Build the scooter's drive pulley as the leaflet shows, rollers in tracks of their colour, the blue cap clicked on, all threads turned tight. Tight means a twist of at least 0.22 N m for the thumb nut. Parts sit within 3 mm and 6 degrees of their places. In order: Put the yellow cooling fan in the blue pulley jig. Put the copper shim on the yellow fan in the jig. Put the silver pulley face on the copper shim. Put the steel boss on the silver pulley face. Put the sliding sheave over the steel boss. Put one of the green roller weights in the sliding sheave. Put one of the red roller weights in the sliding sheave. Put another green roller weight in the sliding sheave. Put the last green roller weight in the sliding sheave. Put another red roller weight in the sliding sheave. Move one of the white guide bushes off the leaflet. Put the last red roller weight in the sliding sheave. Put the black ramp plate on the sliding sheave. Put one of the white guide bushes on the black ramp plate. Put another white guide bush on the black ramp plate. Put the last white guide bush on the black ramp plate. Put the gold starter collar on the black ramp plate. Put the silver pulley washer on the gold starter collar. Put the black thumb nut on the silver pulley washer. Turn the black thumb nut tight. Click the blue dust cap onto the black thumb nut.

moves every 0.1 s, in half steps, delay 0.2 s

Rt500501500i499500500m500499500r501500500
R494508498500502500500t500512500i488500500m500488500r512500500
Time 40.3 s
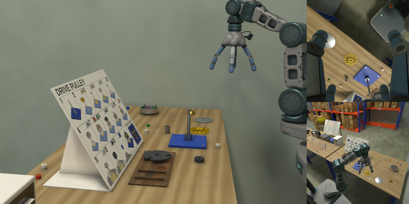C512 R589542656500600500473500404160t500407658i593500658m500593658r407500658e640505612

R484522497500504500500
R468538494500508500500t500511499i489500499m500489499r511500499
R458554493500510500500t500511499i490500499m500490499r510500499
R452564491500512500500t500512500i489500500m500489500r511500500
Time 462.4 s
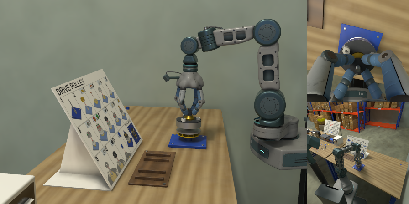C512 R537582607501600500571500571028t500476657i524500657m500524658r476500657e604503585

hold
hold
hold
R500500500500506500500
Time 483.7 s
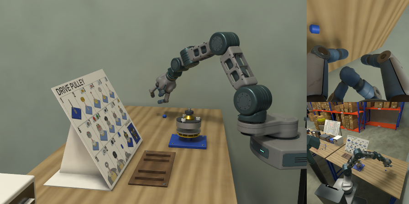C512 R505587720458568560463427557000t500461657i522500657m500476611r478500658e573515628

Rt500517494m500500496
Rt500517493m500500496
Rt500516492m500500496
Rt500514493m500500496
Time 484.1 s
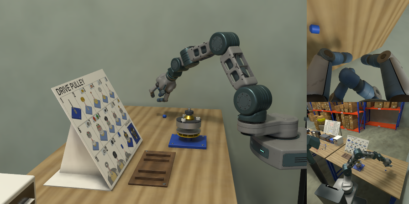C512 R505587720458568560463427557000t500477654i522500657m500476606r478500658e573515628

Rt500513493m500500496
Rt500511494
Rt500510495m500501497
Rt500510495
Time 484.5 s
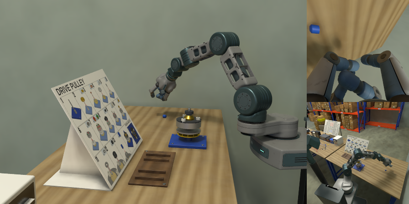C512 R505587720458568560463427557000t500495646i522500657m500476601r478500658e573515628

Rt500509495
Rt500509494
R504504495500496500500t500509493
R515518486499488496500t500509493
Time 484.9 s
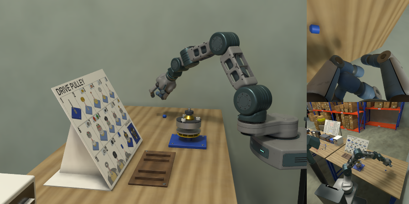C512 R505587720458568560463427557000t500507639i522500657m500477599r478500658e573515628

R529536473498478493500t500509494
R546558460494466492500t500508493m500499500
R551566451494460494500t500508493
R545554457495466496500t500509492
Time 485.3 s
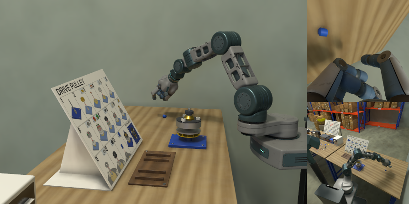C512 R509592716454570555454429553000t500515634i522500657m500478598r478500657e578514628

R530536470496478499500
R515518486497488501500t500508492
Rt500508492m500497500
R500502500498500499500t500508492
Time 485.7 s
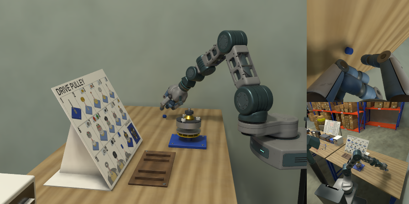C512 R517602707446573542442431544000t500518631i522500657m500480597r478500657e582514630

R498500499t500508492m500497499
Rt500508492
Rt500508492m500496499
R500510500500498500500t500508492m500496499
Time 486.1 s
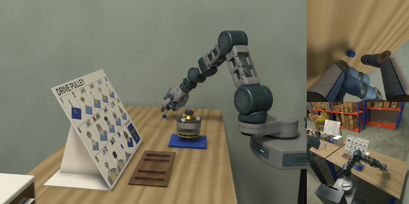C512 R517603707446573541442432544000t500520629i522500657m500481596r478500657e582514631

R501524498500494500500t500508492m500496499
R500534500500494500500
R500534500500494500500m500496499
R500528500m500496499
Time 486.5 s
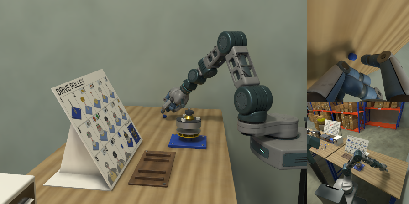C512 R517607707444573540441432543000t500521628i522500657m500482596r478500657e582515633

R502522501
R502514501m500496499
R500506500
Rm500496499
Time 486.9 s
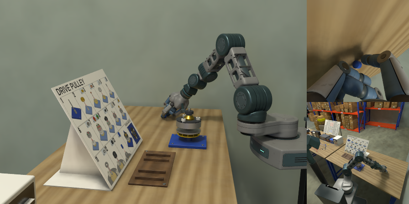C512 R517612707444573539440432542000t500522628i522500657m500482596r478500657e581517636

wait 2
Ri496500500m500496499r504500500
hold
Ri496500500r504500500
Ri496500500r504500500
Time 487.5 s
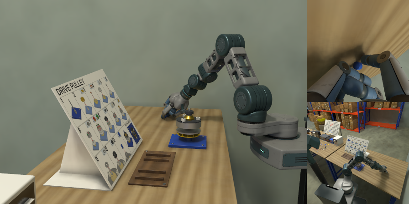C512 R517612707444573539440432542000t500522628i520500657m500482595r480500657e581517636

Ri496500500r504500500
Ri496500500r504500500
Ri496500500r504500500
Ri496500500r504500500
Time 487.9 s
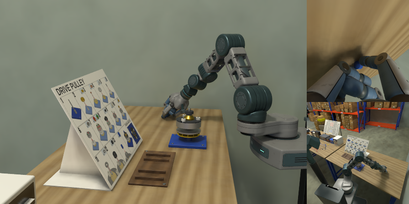C512 R517612707444573539440432542000t500522627i517500658m500482595r483500658e581517636

Ri495500499r505500499
Ri494500498r506500498
Ri494500498r506500498
hold
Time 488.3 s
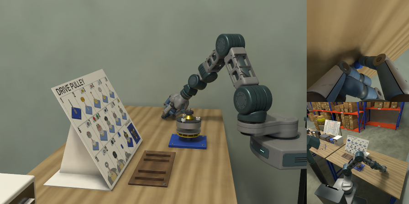C512 R517612707444573539440432542000t500522627i516500659m500482595r484500659e581517636

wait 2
R500500500
R500498500
R500494500
R500488500
R500480500
R500462500
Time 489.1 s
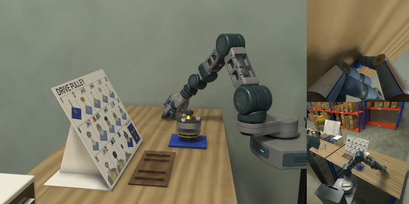C512 R517611707444573539440432542000t500522627i516500660m500482595r484500660e581517635

R499450502
R500464500
hold
hold
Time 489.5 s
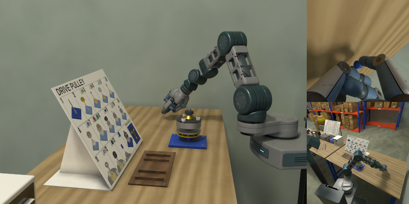C512 R517603707444573539440432542000t500523627i516500660m500482595r484500660e583514632

hold
hold
R498498499509492490500
R496498501520482477500
R494498498530470463500
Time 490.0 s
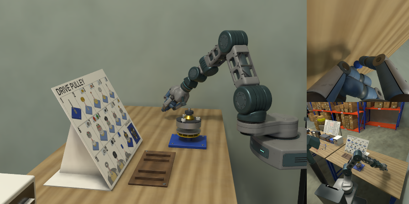C512 R517603707444573539439432541000t500523627i516500660m500482595r484500660e583513631

R494498498538462453500
R492496500539458447500
R490496497538456445500e475510471
R492498500537456442500
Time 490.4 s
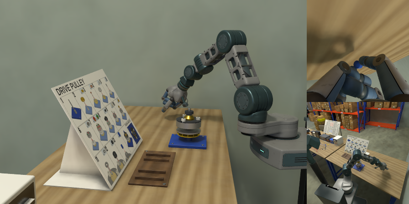C512 R516602707456578545416446510000t500523627i516500660m500482595r484500660e579513627

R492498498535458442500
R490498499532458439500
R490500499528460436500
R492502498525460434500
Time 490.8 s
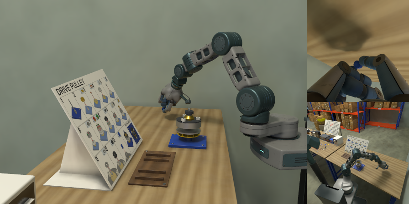C512 R515602707473580553405487472000t500523627i516500660m500482595r484500660e572516623

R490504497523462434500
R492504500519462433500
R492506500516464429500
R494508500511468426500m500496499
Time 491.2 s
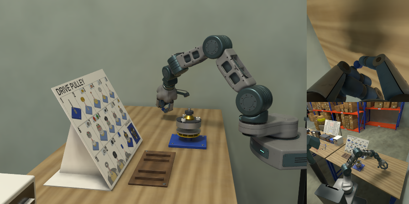C512 R514602707494579562423535447000t500523627i515500659m500482595r485500659e561521623

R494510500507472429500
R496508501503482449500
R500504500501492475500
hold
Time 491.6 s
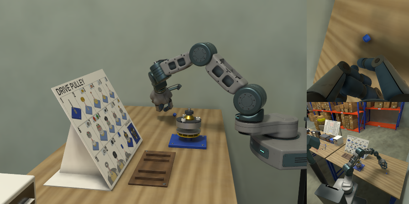C512 R513603707517572567463568436000t500523627i511500657m500483595r489500657e547529625

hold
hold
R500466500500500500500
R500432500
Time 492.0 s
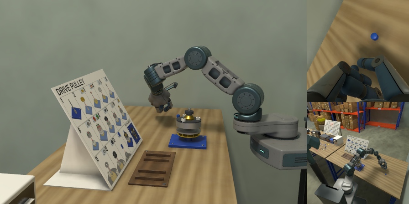C512 R513604707520571568469570436000t500523627i511500657m500483595r489500657e546530625

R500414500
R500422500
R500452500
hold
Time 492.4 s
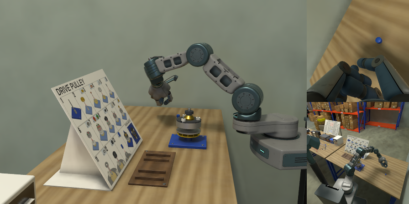C512 R513590707520571568469570436000t500523627i511500657m500483595r489500657e549525625

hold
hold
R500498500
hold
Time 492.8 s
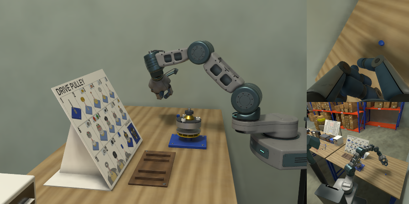C512 R513586707520571568469570436000t500523627i511500657m500483595r489500657e549524625

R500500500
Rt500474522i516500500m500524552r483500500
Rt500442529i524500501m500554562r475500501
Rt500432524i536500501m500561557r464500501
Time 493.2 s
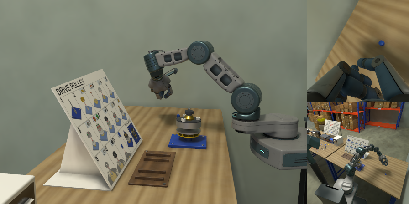C512 R513586707520571568469570436000t500522628i511500657m500482595r489500657e549524625

Rt500446508i536500500m500570541r464500500
Rt500455502i541500499m500556511r459500499
Rt500463500i542500498m500543504r458500498
Rt500467499i537500499m500543500r463500499
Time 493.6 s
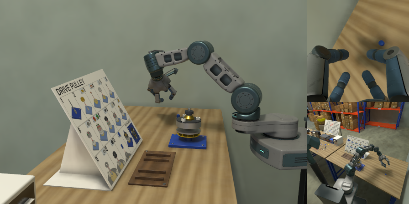C512 R513586707520571568469570436077t500447658i550500659m500543657r449500659e549524625

Rm500529498
Rr489500499
hold
R502500501t500512500i489500500m500489500r511500500
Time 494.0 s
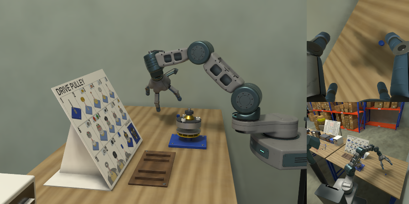C512 R513586707520571568469570436160t500408658i592500658m500590658r408500658e549524625

R504502501496500501500t500512500m500488500r512500500
R508504502493498502500t500511499i490500499m500489499r510500499
R511504505491498503500t500510499i491500499m500490499r510500499
R513504504488500505500t500511500i490500500m500489500r511500500
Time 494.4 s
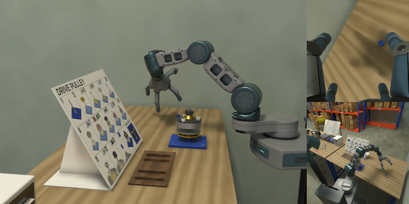C512 R513586707520572566468569435145t500418658i583500658m500583658r417500658e550523625

R513506504488500505500t500512500i489500500m500488500r512500500
R515508507488498505500t500512500i489500500m500488500r512500500
R513506504488498505500t500512500i489500500m500488500r511500500
R513506504486500504500t500512500i489500500m500488500r511500500
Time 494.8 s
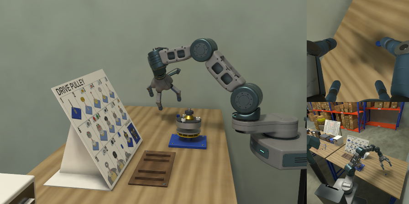C512 R516588708517578561467563429119t500432657i572500658m500570658r429500658e554521627

R513506504486500504500t500512500i489500500m500488500r511500500
R513508506487500507500t500512500i489500500m500488500r512500500
R513506504487500507500t500512500i488500500m500488500r512500500
R513506504488500505500t500512500i488500500m500488500r512500500
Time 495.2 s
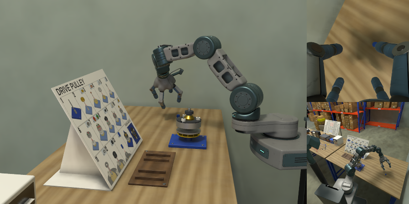C512 R519590709514583554466555424089t500448657i559500658m500556658r442500658e557519629

R513508504488500505500t500512500i488500500m500488500r512500500
R513508506488500505500t500512500i487500500m500488500r513500500
R515506505488500505500t500512500i487500500m500487500r513500500
R515508505486500504500t500505500i487500500m500487500r513500500
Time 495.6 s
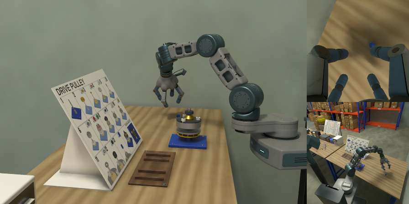C512 R521591709511588546464547420060t500463658i545500658m500542658r457500658e561517632

R513508504486500504500t500505500i488500500m500494500r508500500
R513508506488500505500i494500500m500494500r506500500
R513508506488500505500t500501499i498500499m500498499r503500499
R513508504488500505500t500504498i494500497m500492497r508500497
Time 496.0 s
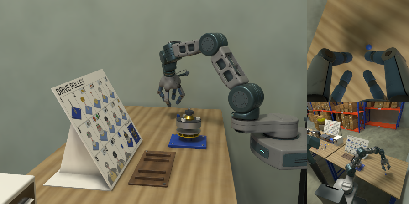C512 R524593710508592538462538416038t500472658i530500658m500529658r470500658e563516635

R513508506486500504500t500501500i498500500m500499500r502500500
R513510504486500504500t500500501
R513510506487500502500m500502501e508506515
R513510504489500503500
